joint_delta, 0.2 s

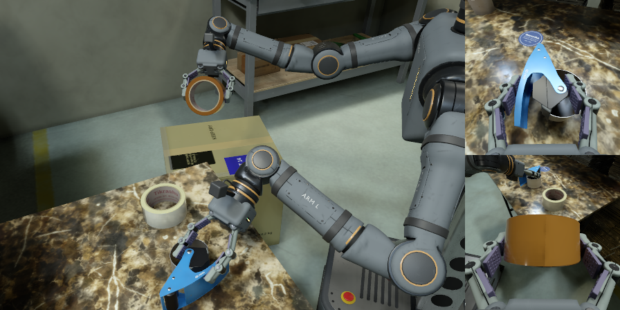R joints 66 -13 41 57 -98 106, 623 112 155, -16 87 -47, 98 18 -1, 99. L joints 1 47 117 -10 -98 -107, 480 532 52, 33 80 -50, 93 -37 0, 70. Torso joints 510. Camera 267 949 651, 26 -76 -60, -95 -32 0

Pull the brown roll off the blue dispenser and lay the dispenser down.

R500500501500500500461 L498502501502500502512
